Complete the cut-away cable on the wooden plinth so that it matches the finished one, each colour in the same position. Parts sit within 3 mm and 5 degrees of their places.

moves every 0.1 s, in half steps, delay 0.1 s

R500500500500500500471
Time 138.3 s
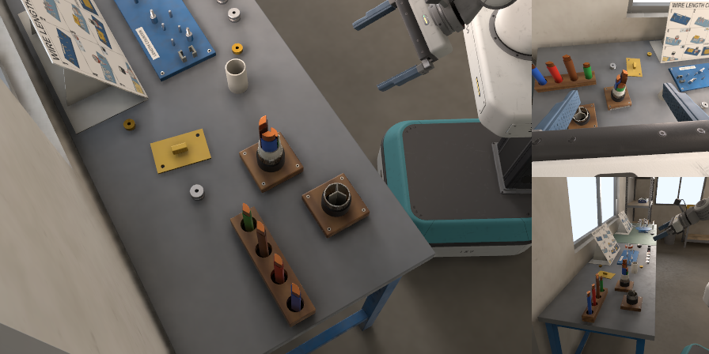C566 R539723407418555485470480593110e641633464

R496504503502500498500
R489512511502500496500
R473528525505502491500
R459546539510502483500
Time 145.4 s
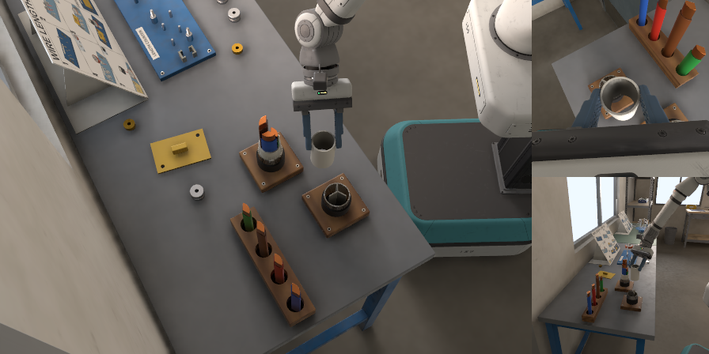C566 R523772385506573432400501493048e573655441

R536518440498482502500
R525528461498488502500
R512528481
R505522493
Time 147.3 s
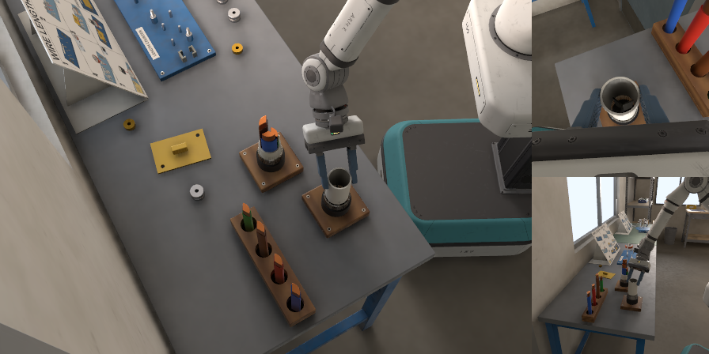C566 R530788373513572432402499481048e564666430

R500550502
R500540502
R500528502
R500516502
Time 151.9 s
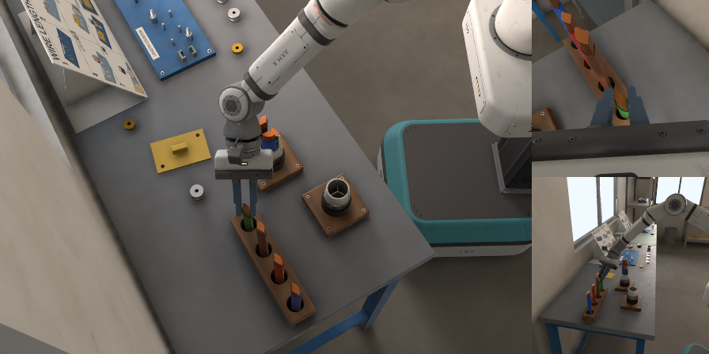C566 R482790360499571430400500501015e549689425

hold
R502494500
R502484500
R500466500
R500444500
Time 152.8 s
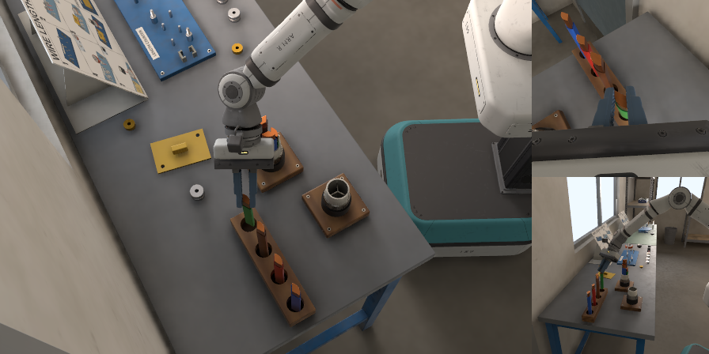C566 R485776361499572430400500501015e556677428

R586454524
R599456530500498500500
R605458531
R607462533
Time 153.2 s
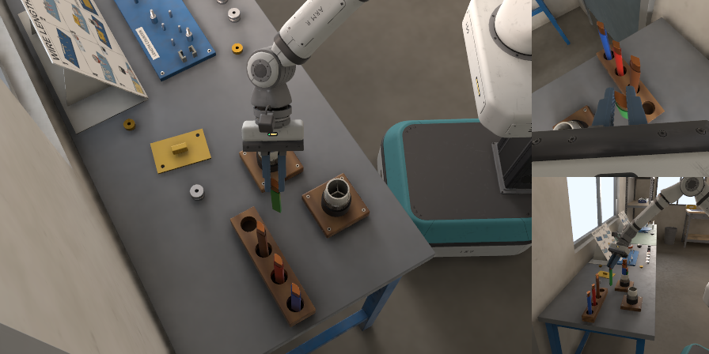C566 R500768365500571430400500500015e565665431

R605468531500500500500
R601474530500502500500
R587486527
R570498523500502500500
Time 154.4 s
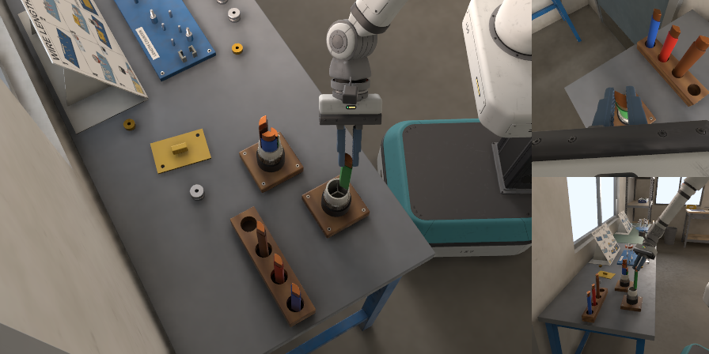C566 R532764374499571430400500502015e584648437

R498510500500498502500
R500516500
R500516500
R502518500
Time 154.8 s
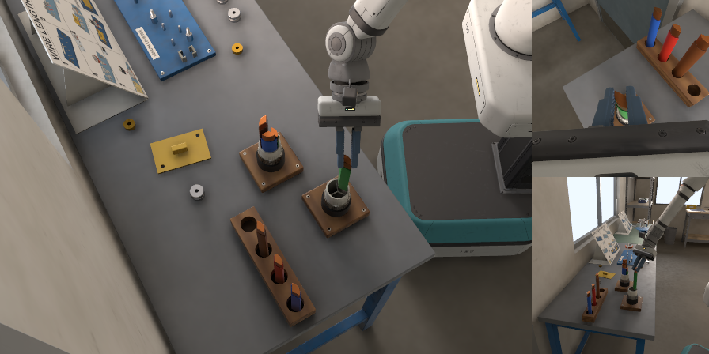C566 R532767374499571430400499501015e582650436

R502518500
R502522500
R502526502
R500536502
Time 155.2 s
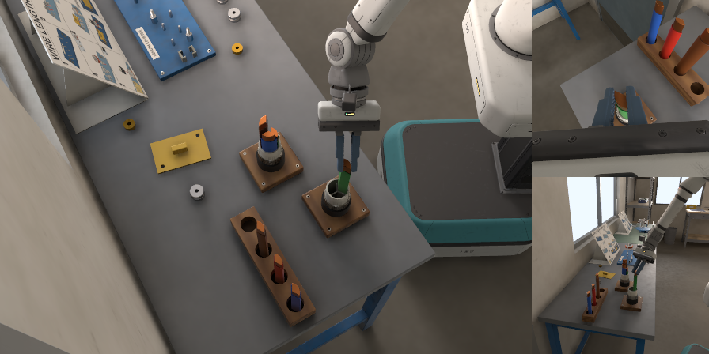C566 R532770374499571430400499501015e580651435

R500544500
R500550500
R500548500
R500540502
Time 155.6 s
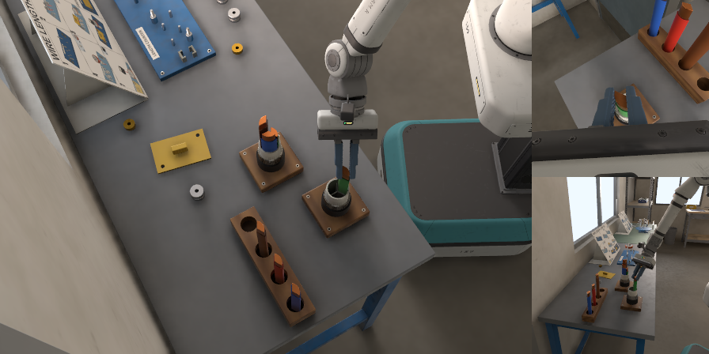C566 R532779374499571430400499501015e574656432

R502528500
R500518500
R500510500
hold
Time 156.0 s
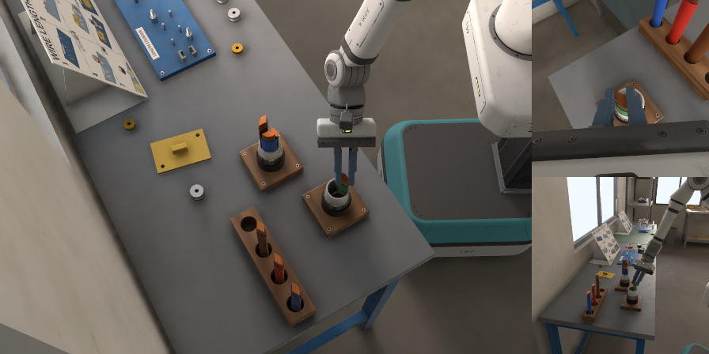C566 R532786374499571430400499501015e569661430

hold
R500502500502500500519
hold
hold
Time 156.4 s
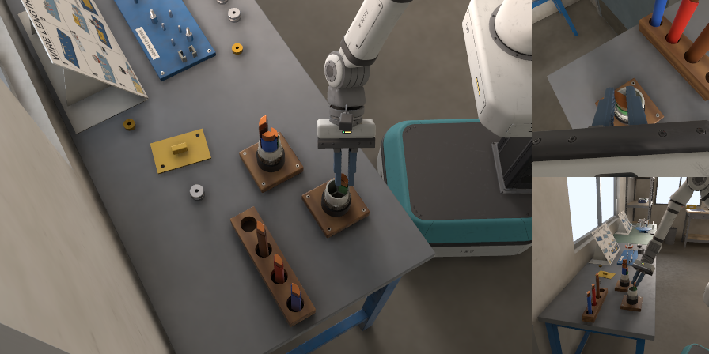C566 R532787374499571430400499501015e569661430

hold
hold
hold
R502498500
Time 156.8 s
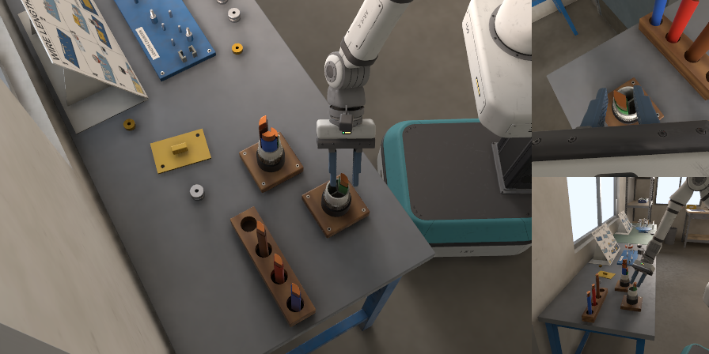C566 R532787374499572430400499501034e569661430

R502488500
R500474500
R497458496
R494448487
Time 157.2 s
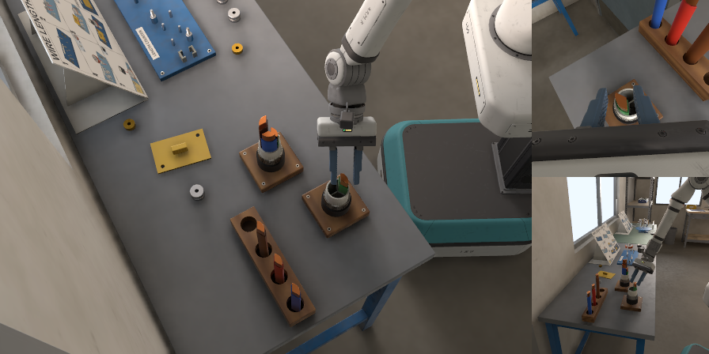C566 R532782374499572430400499501034e572658431

R484452464498496498500
R471464438
R460478417500496498500
R455484404500496498500
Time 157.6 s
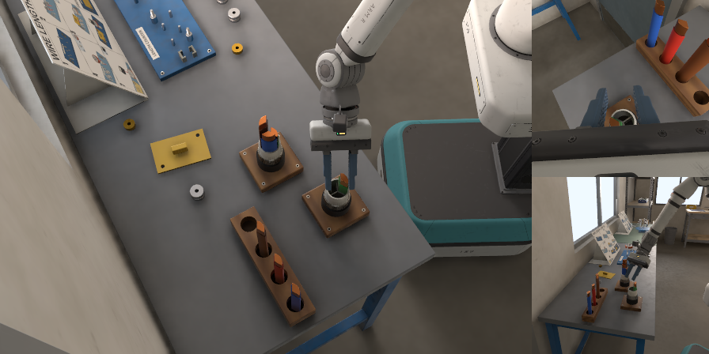C566 R528775365501571430400500499034e575657430

R454486400
R450490399
R450492397500502502500
R450494397500504502500
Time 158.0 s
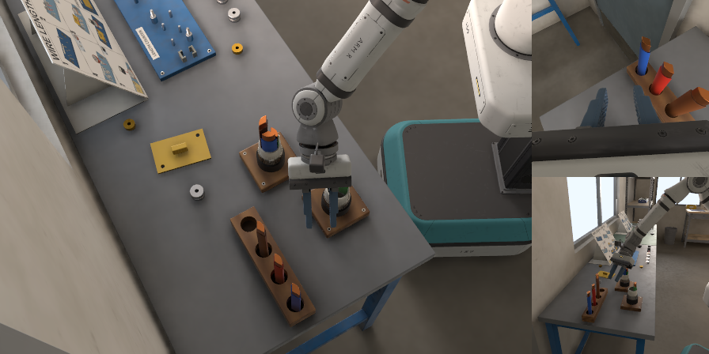C566 R516772342502572430400501498034e571666418

R454500402500506502500
R457508408498506502500
R468520428
R480534447498504502500
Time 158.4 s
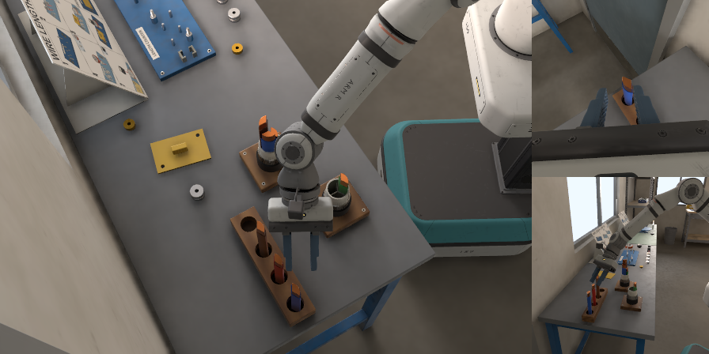C566 R508773324500571430400500501034e568674410

R492542465
R497544475
R500534484
R501524490
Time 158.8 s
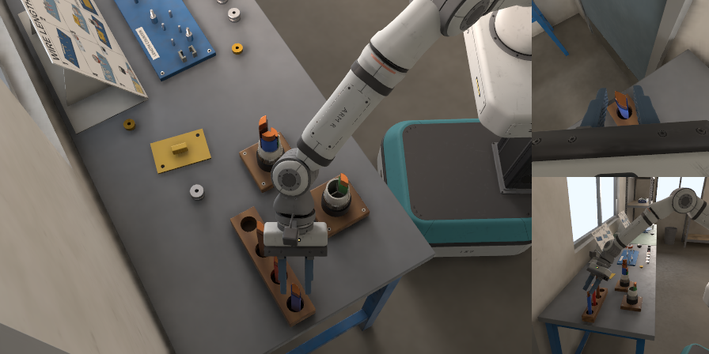C566 R506782317498571430400500502034e565684403

R500512496
hold
hold
hold
R500498500500500500466
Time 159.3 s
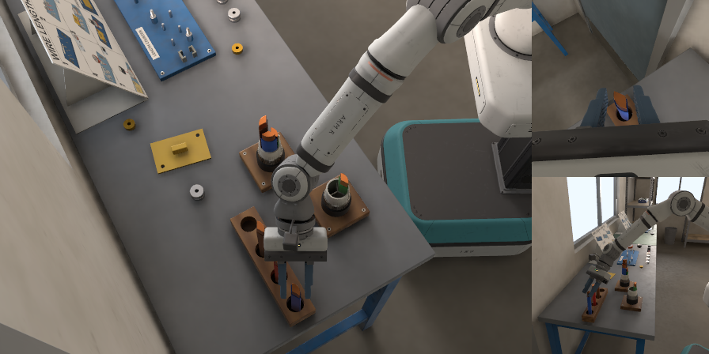C566 R506784317498571429400499502034e564685403

hold
hold
hold
hold
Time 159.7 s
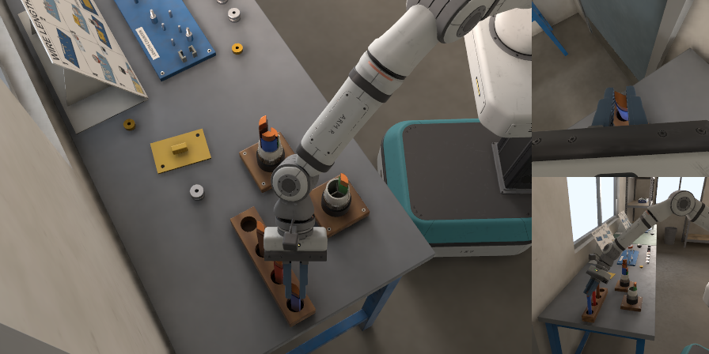C566 R506784317498571429400499502015e564685403

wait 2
R500490500
R500478500
R500454500
R502438500
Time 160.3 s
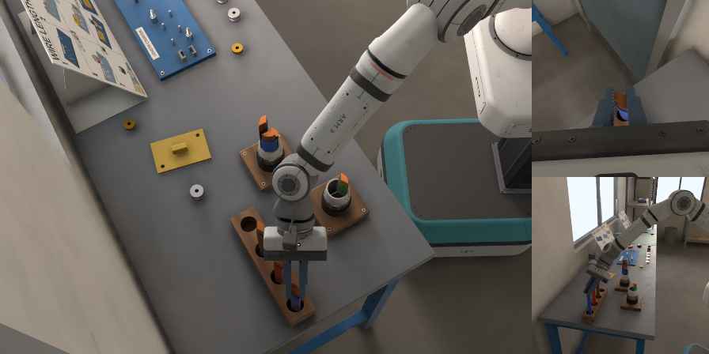C566 R506781316498571430400500502015e565683403

R502436504500506500500
R503448508500514498500
R503464512500524498500
R504476517502530496500
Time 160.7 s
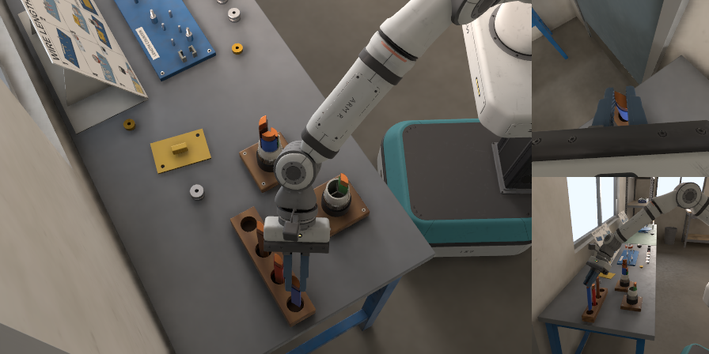C566 R506771317495571430400500507015e569676406

R504482521502536496500
R503482525502538496500
R505484527500540498500
R507486527500540498500
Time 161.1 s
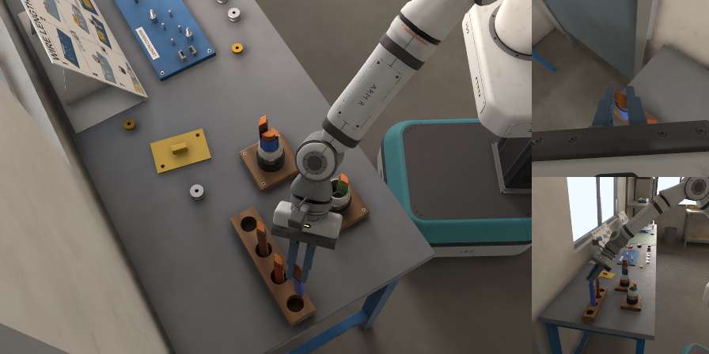C566 R507767321480572434405502531015e575669408

R507488529502540498500
R506488531502540498500
R508486533502540500500
R508488535502540500500
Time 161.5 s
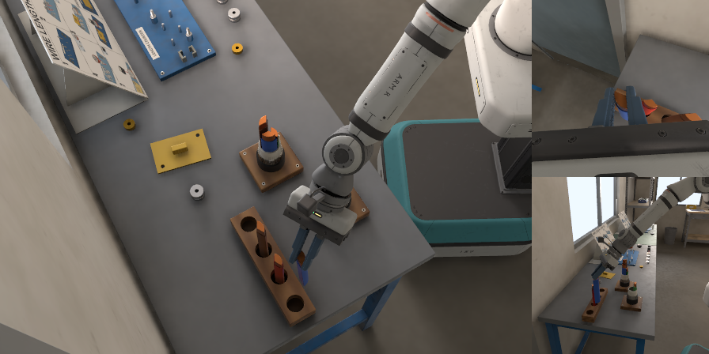C566 R508764327463573443417502556015e582662409

R510488533502540500500
R510488533500540500500
R512488536500540500500
R512488538502540500500
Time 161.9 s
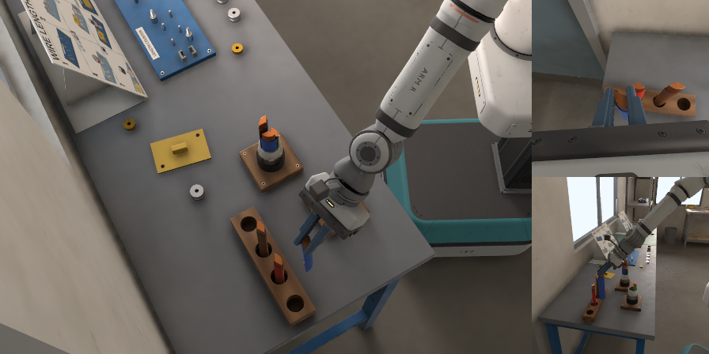C566 R510762334448573456437502578015e588657410

R513490540502540500500
R516488538500540500500
R515486540500540500500
R517486540502540500500
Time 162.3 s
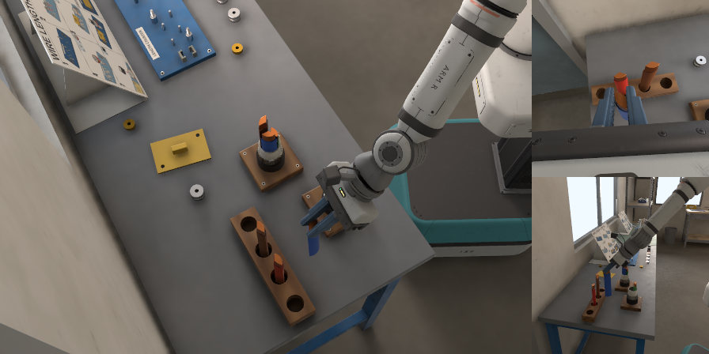C566 R513759343437573476465501594015e595654410

R517486542502540502500
R519488543500540502500
R519488543500540502500
R521488543500540502500
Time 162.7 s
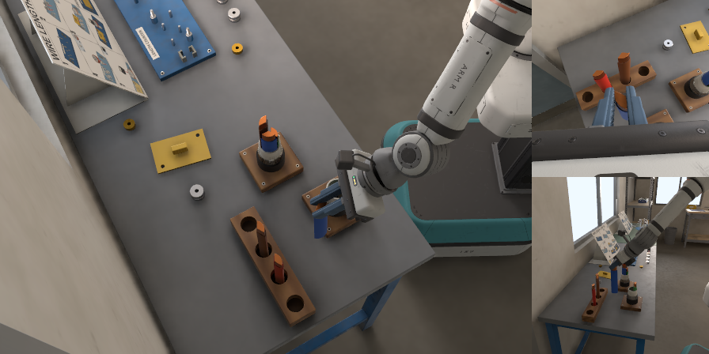C566 R516757351432573493490500599015e598652410

R521488543500540502500
R521488545500540502500
R523488545502538502500
R523490543502538502500
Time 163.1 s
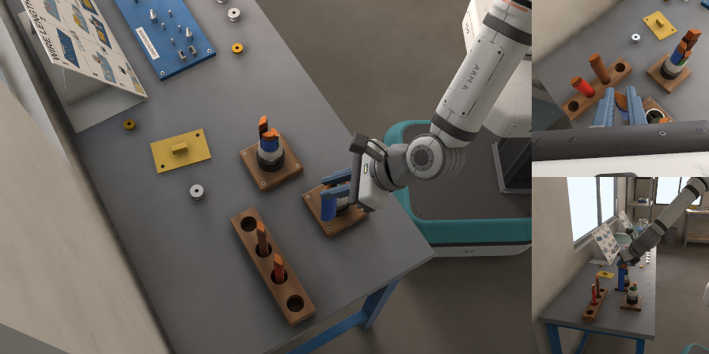C566 R521755361432572515522500598015e601651409

R521494539502536502500
R520498533502530502500
R517502528502524502500
R513506524502520502500
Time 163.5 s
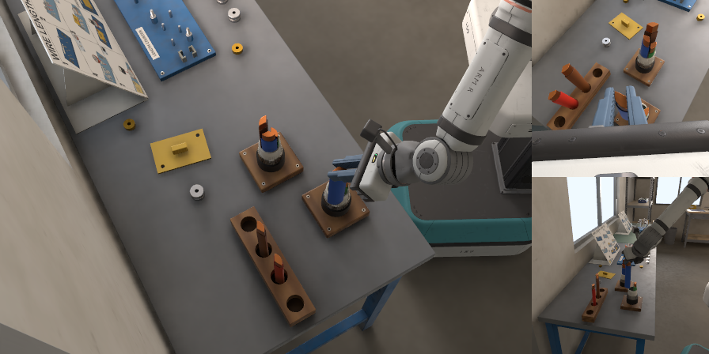C566 R525754368436570530542500591015e601652408

R508512517500514502500
R505516509
R503510504500502500500
R502502502
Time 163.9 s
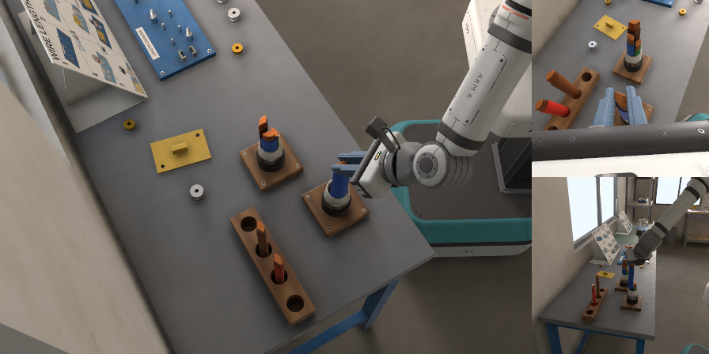C566 R527756372438570537551500586015e601653407

hold
hold
R500502504502502500500
R501508510502504500500
R501514510
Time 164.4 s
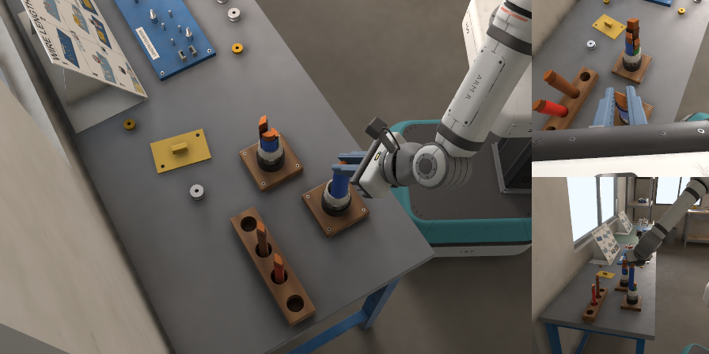C566 R527757372439569538552499586015e600653406

R501516506
R502516502
R500518498
R500522498
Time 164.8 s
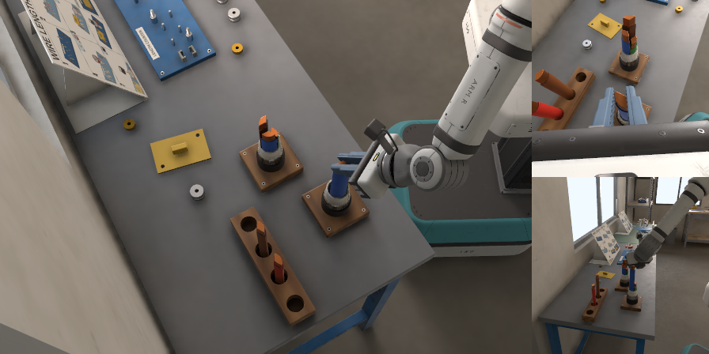C566 R527761374439569539553499585015e599655405

R502526500
R502534500
R500542500
R500550500
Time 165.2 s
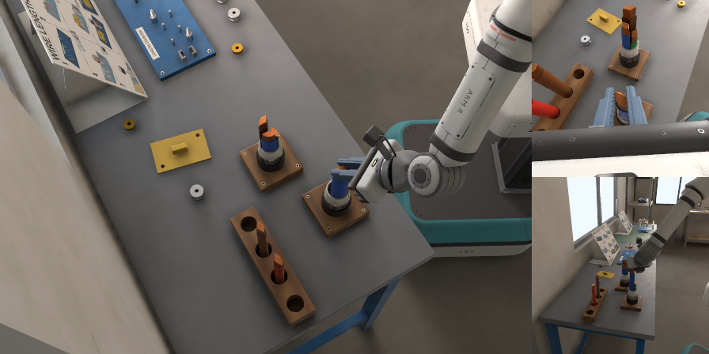C566 R527766374439569539553499585015e597657402

R502552500
R502542502
R502530500
R500518500
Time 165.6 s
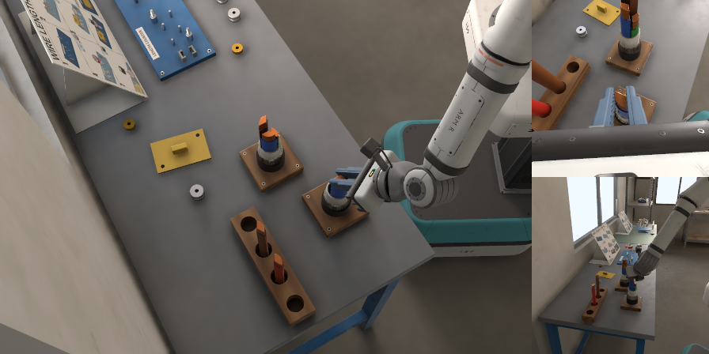C566 R527777374439569539553499585015e594663398

R500512500
hold
R502502502
hold
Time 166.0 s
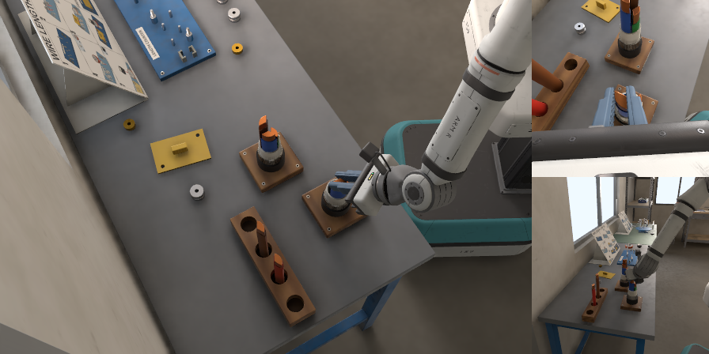C566 R527780373439569539553499585015e593664396

hold
R500504500500502500519
hold
R500504500500500498500
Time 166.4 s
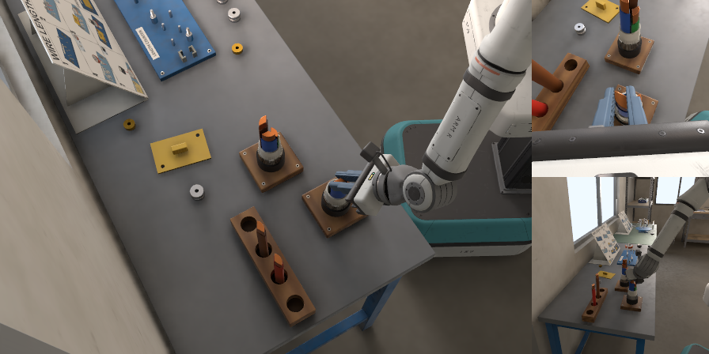C566 R527780374439569539553500585016e593665396

hold
R500498502
hold
R500496500
R500488500
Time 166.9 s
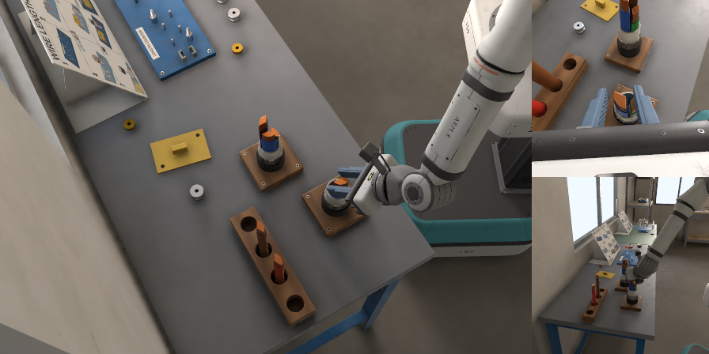C566 R527780374439569539553499585034e593665396

R500476500
R496462498
R489452491
R471458476500502500500
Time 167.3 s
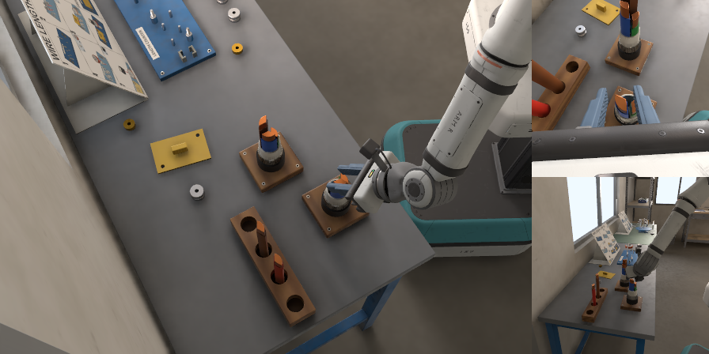C566 R526776374439569539553499585034e594662398

R450468462502502500500
R430480447
R417484438
R413488435
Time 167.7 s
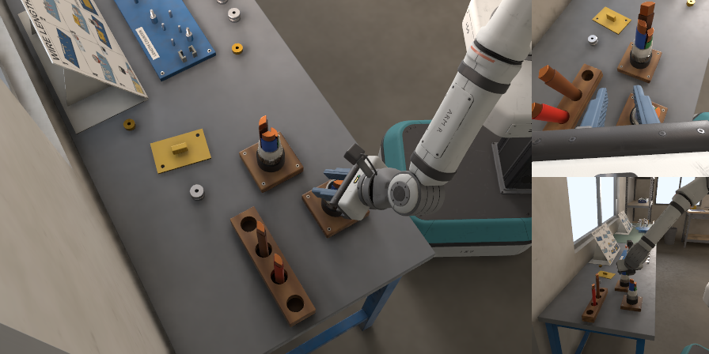C566 R515768365440569540554498584034e589667396

R415490435500498500500
R419494440498496500500
R426502449498494502500
R442516467498496502500
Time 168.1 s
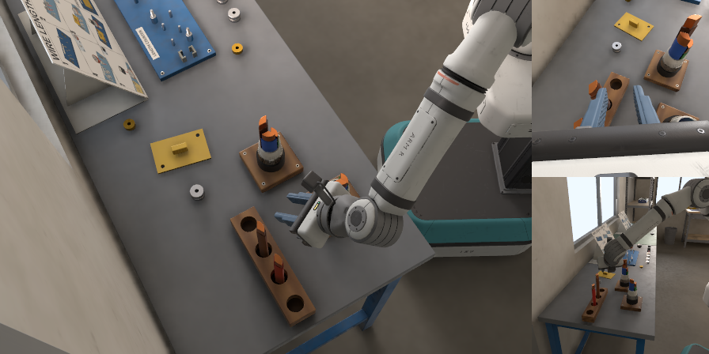C566 R500766353440570540554498584034e583676392

R458528483498496502500
R472538499
R481540506
R487534506
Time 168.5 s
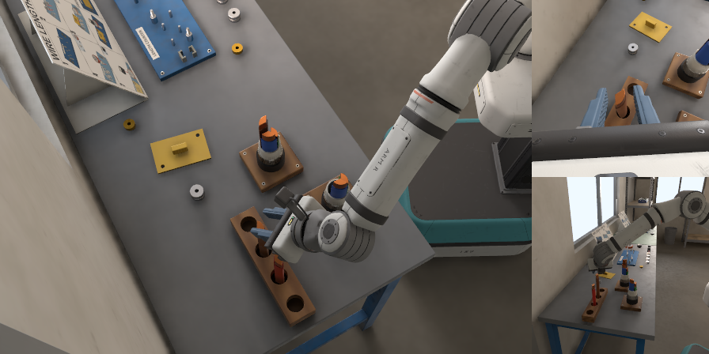C566 R489773349439570537552499586034e577687389

R491524505
R496512503
hold
hold
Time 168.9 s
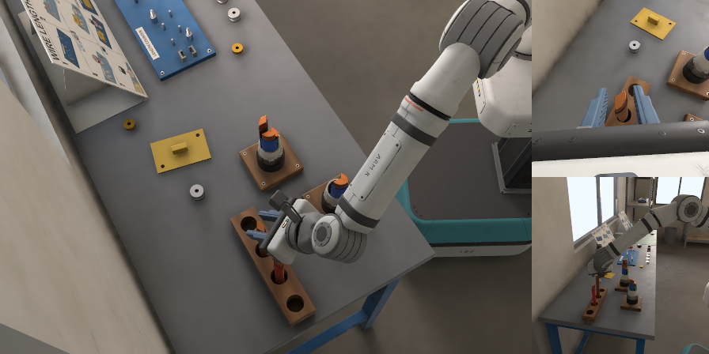C566 R488777350439570537551499586034e575689389

hold
R500498500500500500466
hold
hold
hold
